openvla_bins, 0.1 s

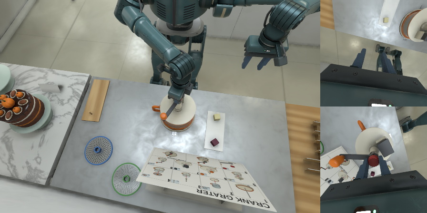R 76 -39 694, 5 39 92, 43 -84 33, 29. L 340 -152 624, 7 39 92, -98 -13 13, 44. Base. Camera 1648, -7 -39 -92

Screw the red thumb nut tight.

128 128 128 128 128 128 0 128 128 128 128 128 128 103 128 128 128
